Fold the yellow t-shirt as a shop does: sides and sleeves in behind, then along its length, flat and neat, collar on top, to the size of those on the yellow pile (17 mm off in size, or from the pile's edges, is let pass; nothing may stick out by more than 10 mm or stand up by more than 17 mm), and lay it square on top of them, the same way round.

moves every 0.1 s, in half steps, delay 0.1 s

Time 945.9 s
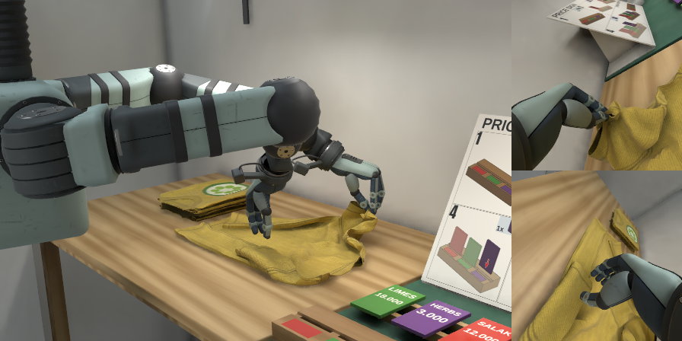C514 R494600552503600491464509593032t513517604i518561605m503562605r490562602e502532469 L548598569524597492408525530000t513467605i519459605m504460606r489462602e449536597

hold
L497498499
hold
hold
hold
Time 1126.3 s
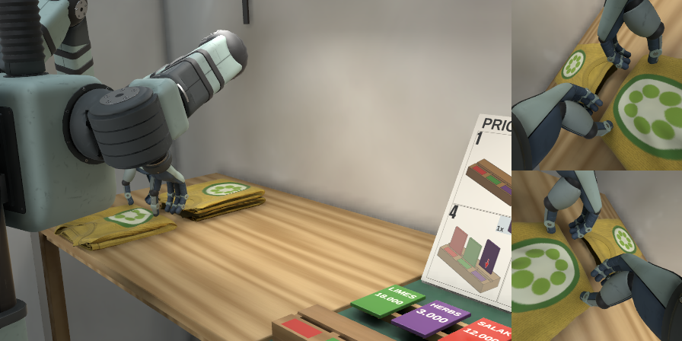C514 R442604611483599496553512584031t513517605i518561605m504561606r489562602e481519559 L425604633493598484408487464030t513482604i518439605m503439605r490439602e401492607

hold
hold
hold
R501504497 L499502498
R499508498 L499506498
R499510496 L499510498
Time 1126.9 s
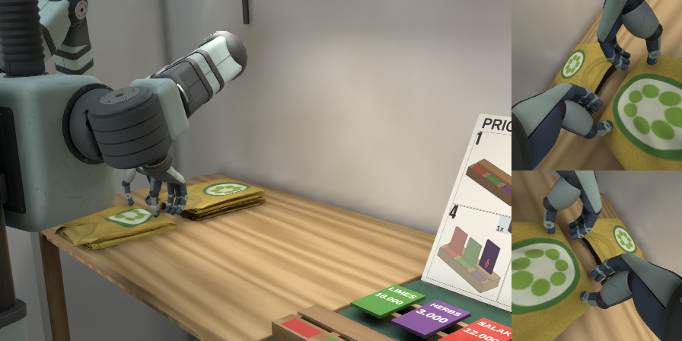C514 R442605611483599496554512583031t513517605i518561605m504561606r489562602e480520559 L425605633493598484408487464030t513482604i518439605m503439605r490439602e401492607

R499510496 L497512499
R499512496 L497512499
R497514497 L499512498
R497514499 L499514498m500499501
R499512498 L499512498m500499501
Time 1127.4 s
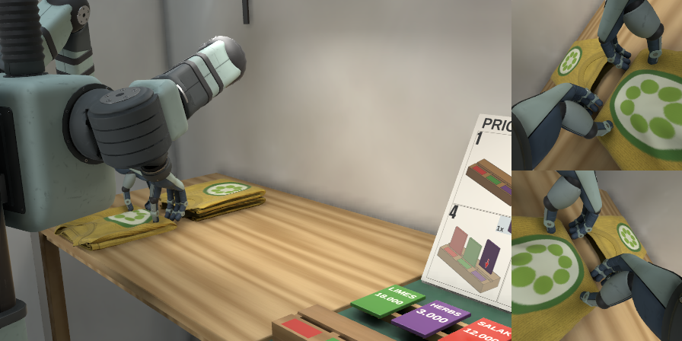C514 R441609611483599496554512584031t513517605i518561605m504561606r489562602e480522560 L425608633493599484408488464030t513482604i518439605m503440605r490439602e402495610

R499510498 L499510496m500499501
R499508496 L499508496
L499506496m500499500
hold
Lt500501501
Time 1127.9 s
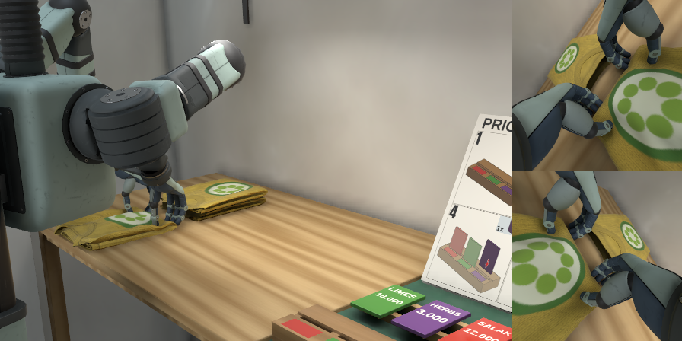C514 R441611611483599496554512584031t513518605i518561605m504561606r489562602e479523560 L425611633493598484408487464030t513482604i518439605m503439606r490439602e402497611

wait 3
R499500496498500501500t500504500i500497500m500496500r500496500 Lt500497500i500502500m500504500r500504500
R498500494497500503500t500505500i500496500m500494500r500495500 L497500497499500503500t500495500i500504501m500506500r500505500
R498500494495500504500t500505500i500496500r500495500 L494500496497500505500t500495500r500505500
R498502494495500504500t500505500i500496500m500494500r500495500 L494500496498500507500t500495500i500505500m500506500r500505500
R498502494495500504500t500505500i500495500m500494500r500495500 L495500497498500507500t500495500i500507500m500506500r500505500
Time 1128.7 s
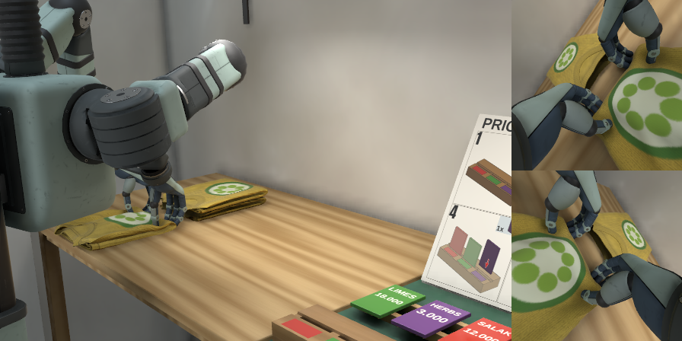C514 R441611610481598494553515583024t513521605i518558605m504557606r489557602e480523560 L424611633491598483408485464023t513479605i518441606m503443606r490443602e402497611

R497500492495500504500t500505500m500494499r500494500 L495500497498500507500t500495500i500507500m500506500r500505500
R496500493495500504500t500505500i500495500m500493499r500494500 L494502496497500505500t500495500i500507500m500506500r500505500
R496502493496500501500t499506500i500495500m500493499r500494500 L494502496497500505500t500494499i499508499m500506499r500505500
R497502492494500502500t499506500i500495500r500494500 L494502496498500507500t500493499i499509499m500507499r500505500
R497502492495500504500t499507499i500494500m500494499r500494500 L495502497498500507500i500508499m500507499r500505500
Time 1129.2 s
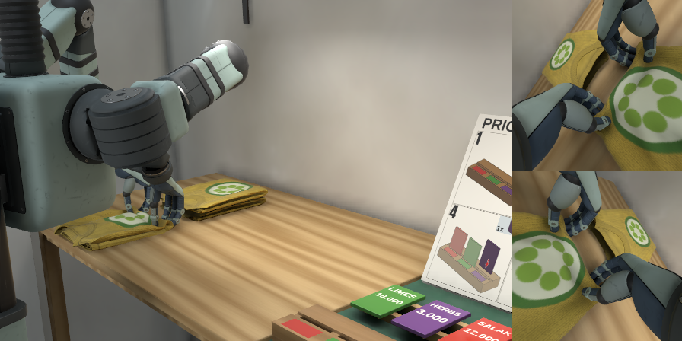C514 R440611609479597489553521582014t513525605i518553606m504550606r489549602e481523560 L423611632486597481409479465012t513474605i518448606m503451606r490450602e404496609

R497502492495500504500t499508499i500494500m500493499r500494500 L493500498498500507500i500508499r500506500
R497502492495500504500t499504499i500493499r500494499 L492502496t499499499i500508498m500507499r500506500
Ri500492499m500493499r501493499 L495502497499500504500i500508498m500507499r500506500
Ri500492499m500492499 Li499503499m500507499r500505500
Ri499492499 L496500499t501482495i499510497m501505497
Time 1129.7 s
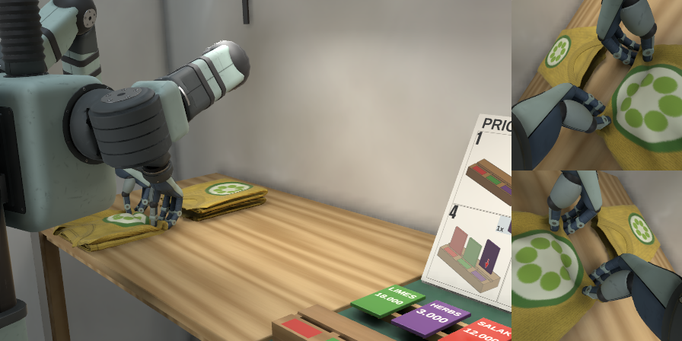C514 R439611608475596485552526581008t514526606i518548606m504545607r489542602e481524559 L422611631481596479410474465006t514475605i518455606m503457606r489458603e405496608

Rt499513497i499493498m500496498 L496500499t503468486i498517492m501507494
Rt501529490i498485494m501492495 Lt505459478i497523487m502511492
Rt504541480i498478489m501488492r500499500 Li497524487r500501499
Rt505543475i497475486m501486491
Rt505543475 Lt504462478
